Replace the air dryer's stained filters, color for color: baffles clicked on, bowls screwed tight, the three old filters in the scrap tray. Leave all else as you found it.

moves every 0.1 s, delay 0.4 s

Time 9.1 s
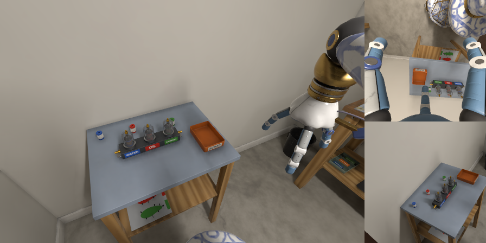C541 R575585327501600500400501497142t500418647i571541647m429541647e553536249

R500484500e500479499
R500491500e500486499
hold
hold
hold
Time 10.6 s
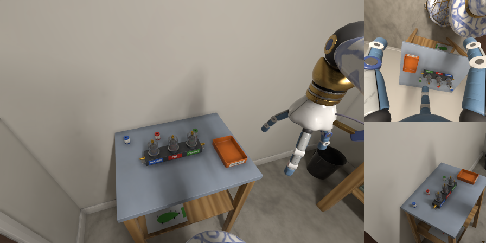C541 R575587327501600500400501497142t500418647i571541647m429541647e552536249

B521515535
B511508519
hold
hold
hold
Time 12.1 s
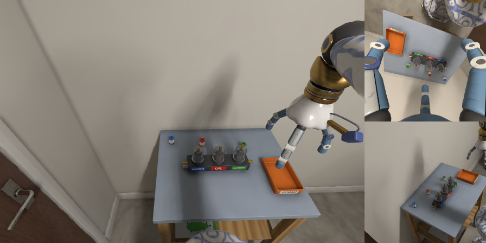C541 R575588329501600500405501531131t500427647i564537647m436537647e550535252

R499518521501546500500t500506500i491495500m509495500
R499519522501548500500t500507500i491495500m509495500
R499519521500550500500t500508500i491494500m509495500
R498520522500552500500t500508500i490494500m510494500
R498520522501553500500t500508500i491495500m509495500
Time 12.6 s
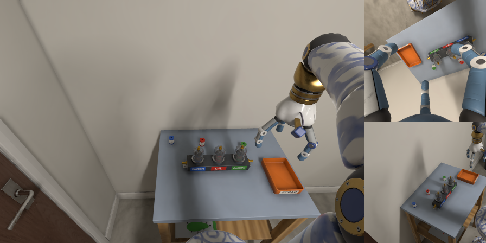C541 R574596340501600500455500589102t500438647i550529647m450529647e545534264

R499519521501555500500t500508500i496498500m504498500
R499519521500556500500t500508500i497498500m503498500
R499519522500556500500t500501499i498499499
R498520522500558500500t500511498i483490496m517490496e489507527
R499520521501558500500t500502500i499500500m501499500e487508527
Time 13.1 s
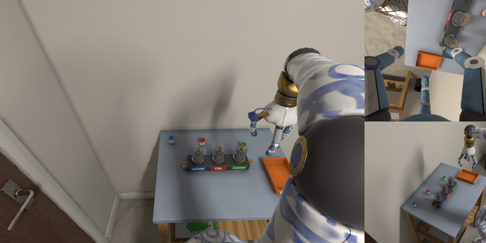C541 R573606351501600500546500589075t500450647i537522647m463522647e542535277

R499519521501556500500t500502500i501501500m499500500
R499519522500556500500t500500501i507504501m493504501
R499520521500554500500
R498520521500553499500
R498520521500551499500
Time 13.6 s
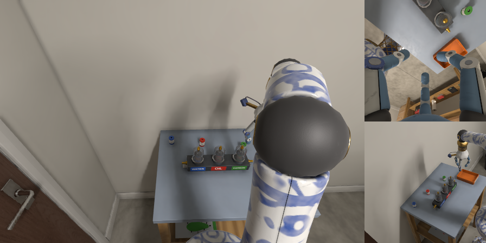C541 R573617362500600500600500507061t500457646i532519646m468518646e536540291

R499520521500549500500
R499520520501547500500
R499519518501545500500
R499517516500544500500
R500515513500542500500
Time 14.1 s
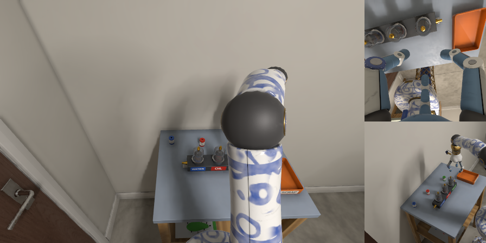C541 R572628373500600499565499424065t500459647i535520646m465520646e530548306

R500513510500541500500
R500509506500539500500
R499507504500536500500
R499504502500523500500
hold
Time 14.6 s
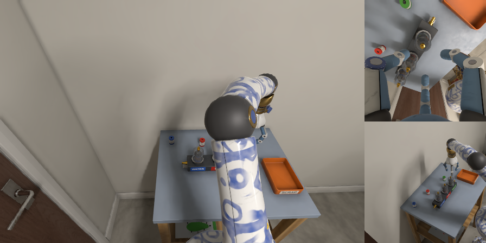C541 R572636381500600500492500400065t500459647i535520646m465520646e525557317

hold
hold
R502509500500500500500e497506504
R503519501e497509508
R503530502
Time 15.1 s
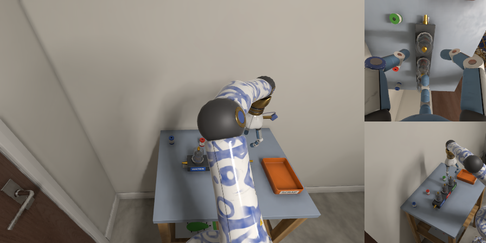C541 R571638382500600500459500409065t500459647i535520646m465520646e523559319

R503536502
R501540501
R501536500500501499500
R500528499
R500519499
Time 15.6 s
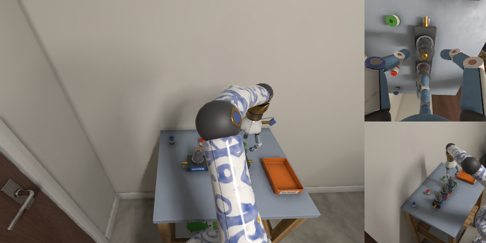C541 R572650383499600500459500409065t500459647i535520646m465520646e523564323

R500510500
hold
hold
hold
hold
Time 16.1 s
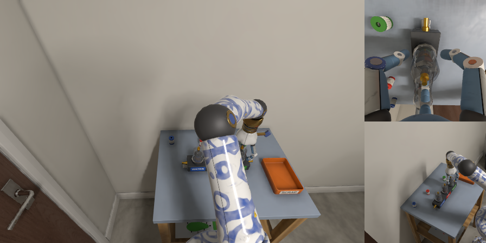C541 R573663383500600500458500409065t500459647i535520646m465520646e522569327

R499499500500499500500t500503500i498499500m502499500
R498500500500498500500t500506500i496498500m504498500
R499500500500498500500m504498500
Rt500506499i496498500m504498500
R500499500500499500500t500506500i496498500m504498500
Rt500505500i496498500m504498500
R500500500500499500500t500502500i496498500m504498500
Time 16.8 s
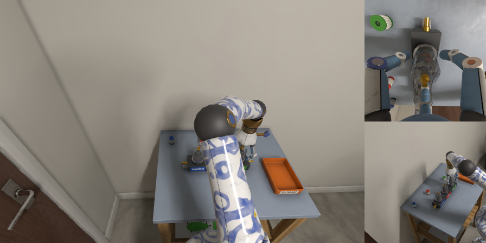C541 R572663383500600500460500408058t500464647i532519646m468519647e522569327

R500500500t500499499i497498500m504498500
Ri497498500m500499500
R500500500500499500500t500507498i494496498m507496498
R500500500500498500500t500519494i480488491m521488491
R500500500500497500500t500529488i468481481m533481481
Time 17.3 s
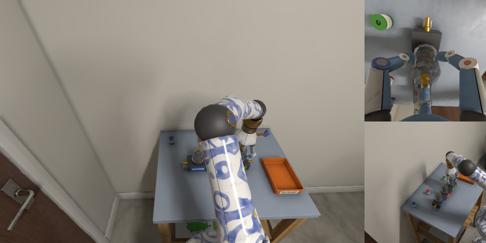C541 R572663383500600500461500408048t500467647i527516646m472516647e522569327

R500500500500493500500t500530486i465479478m536480477
R499499500500488500500i467479478
R499499500500482500500i468479479
R499499500500476500500i469477479
R499499500500468501500m538484477
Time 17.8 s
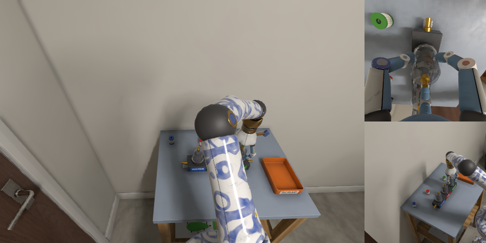C541 R572663383500600500466500406044t500470646i524516646m473515646e523569327

R499499500500460501500i471475479m539485477
R499499499501451500500
R499499499501445500500
R499499499500442500500
R500499500500443500500m534481479
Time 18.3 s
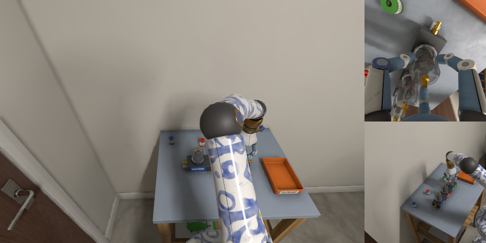C541 R572663383500600500512500401043t500470646i523517646m472513646e526566325

R500499500500442500500
R500499500500443501500
R500499500500443501500i465480478
R499499500501443501500
R499499499501443500500
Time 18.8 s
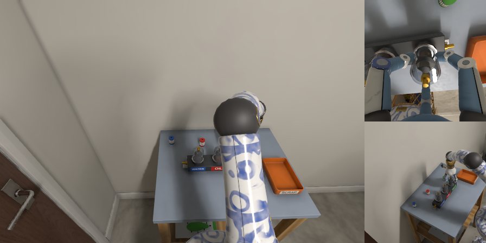C541 R572663383500600500591500458043t500470646i526514646m476516646e534561323

R499499499500443500500
R500499500500443500500
R500499500500443501500e512498497
R499499499500444501500
R499499499500443500500m534479478
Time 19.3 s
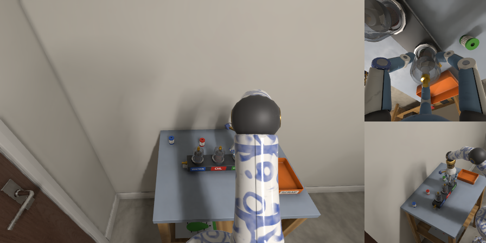C541 R572663383500600500583500556043t500471646i526515646m475516646e542558320

R499499499500443500500
R499499499500442501500
R499499499500443501500
R499499499500443501500
R499499499500442500500
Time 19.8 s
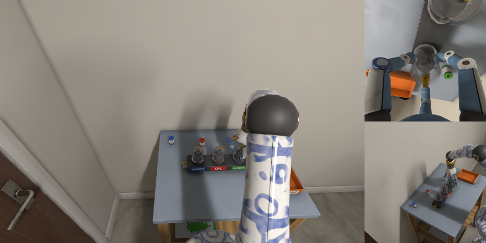C541 R572662383501600500495500600043t500470646i526515646m475516646e549557318

R499499499500443500500
R499499499500443501500
R499499499500443501500
R499499499500442501500
R499499498500443501500
